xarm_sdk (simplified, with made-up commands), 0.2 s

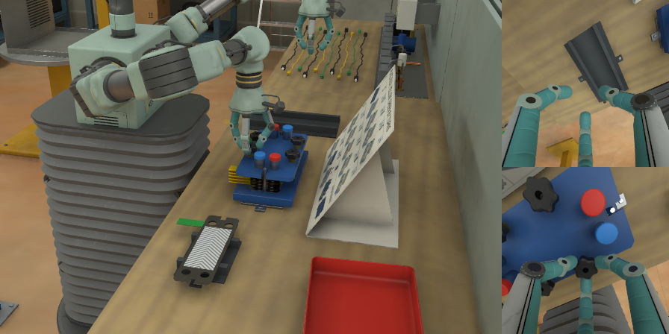R 408 -174 106, 3 -4 -100, -85 -53 -1, 27, tips 0 -22 145, 18 12 146, -18 12 146. L 492 265 237, 0 0 -100, 0 -100 0, 44, tips 0 30 147, 26 -15 146, -26 -15 146. Base. Camera 684 -1395 692, -19 87 -46, 97 22 1
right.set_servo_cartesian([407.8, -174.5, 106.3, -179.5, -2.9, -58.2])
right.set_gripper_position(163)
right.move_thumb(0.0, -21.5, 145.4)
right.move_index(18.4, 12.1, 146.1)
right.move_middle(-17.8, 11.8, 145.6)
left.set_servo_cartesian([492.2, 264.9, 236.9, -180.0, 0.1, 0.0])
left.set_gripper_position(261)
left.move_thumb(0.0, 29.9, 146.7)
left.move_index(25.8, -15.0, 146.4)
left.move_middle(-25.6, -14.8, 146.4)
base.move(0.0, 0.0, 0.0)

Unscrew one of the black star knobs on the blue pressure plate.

right.set_servo_cartesian([407.5, -173.3, 107.1, -181.5, -2.8, -20.8])
right.set_gripper_position(74)
right.move_thumb(0.0, 7.6, 128.2)
right.move_index(-17.2, -9.8, 116.9)
right.move_middle(17.4, -9.7, 117.7)
left.set_servo_cartesian([492.0, 265.2, 237.0, -180.0, 0.1, 0.0])
left.set_gripper_position(263)
left.move_thumb(0.0, 30.1, 146.7)
left.move_index(26.2, -15.1, 146.5)
left.move_middle(-25.5, -15.3, 146.5)
base.move(-0.1, 0.0, 0.0)
